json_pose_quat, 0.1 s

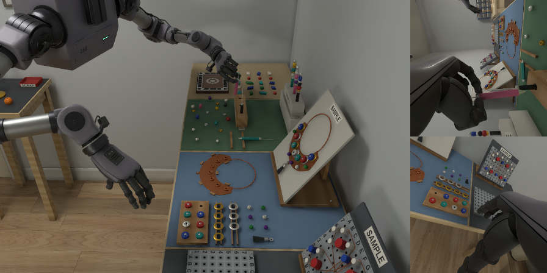R 430 -400 149, 0 0 -100, 100 0 0, 96, tips 15 -12 123, 26 105 124, 5 106 125, -16 106 122, -40 102 103. L 500 288 166, 88 -12 -46, -1 96 -28, 0, tips 16 -35 108, 22 -55 110, 5 -44 66, -12 -41 59, -27 -39 54. Base. Camera 879 -974 777, -32 77 -55, 93 38 -1
{"right": {"position": [0.430, -0.400, 0.149], "rotation": [0.001, -0.707, -0.707, 0.000], "gripper": 0.096, "thumb": [0.015, -0.012, 0.123], "index": [0.026, 0.105, 0.124], "middle": [0.005, 0.106, 0.125], "ring": [-0.016, 0.106, 0.122], "little": [-0.040, 0.102, 0.103]}, "left": {"position": [0.500, 0.288, 0.166], "rotation": [0.506, -0.078, 0.851, -0.119], "gripper": 0.000, "thumb": [0.016, -0.035, 0.108], "index": [0.022, -0.055, 0.110], "middle": [0.005, -0.044, 0.066], "ring": [-0.012, -0.041, 0.059], "little": [-0.027, -0.039, 0.054]}, "base": [0.000, 0.000, 0.000]}

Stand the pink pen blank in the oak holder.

{"right": {"position": [0.430, -0.399, 0.149], "rotation": [0.000, -0.707, -0.707, 0.000]}, "left": {"position": [0.503, 0.306, 0.147], "rotation": [0.545, -0.062, 0.827, -0.123], "thumb": [0.017, -0.037, 0.107], "index": [0.022, -0.052, 0.107], "middle": [0.005, -0.044, 0.067], "ring": [-0.012, -0.041, 0.060]}}
